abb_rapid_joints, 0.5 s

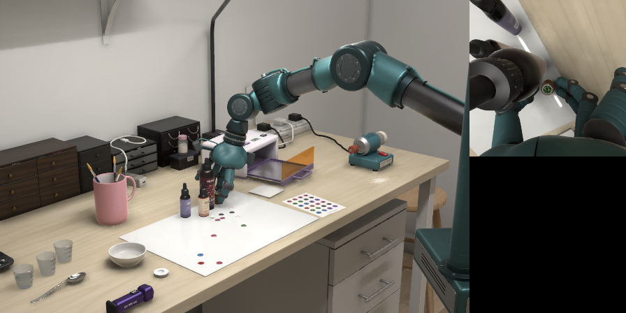R joints -47 64 56 -25 49 52, 474 644 29, -11 28 -95, 96 27 -3, 29, tips 0 -25 144, 35 103 129, 12 23 146, -12 23 146, -35 103 129. Camera -1246 676 702, 95 -4 -31, -5 -100 -1
MoveAbsJ [-47.3,64.1,56.4,-24.8,48.8,52.1], vmax, fine, tool0;
g_MoveTo 29.1;
Set_thumb [0.0,-24.7,144.1];
Set_index [34.5,102.7,128.7];
Set_middle [11.5,22.6,146.3];
Set_ring [-11.5,22.6,146.2];
Set_little [-34.5,102.7,128.7];

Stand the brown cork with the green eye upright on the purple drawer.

MoveAbsJ [-47.2,63.9,56.4,-25.0,49.1,52.3], vmax, fine, tool0;
g_MoveTo 15.5;
Set_thumb [0.0,-17.7,144.0];
Set_index [34.5,103.4,128.3];
Set_middle [11.5,15.2,146.2];
Set_ring [-11.5,15.2,146.2];
Set_little [-34.5,103.5,128.3];
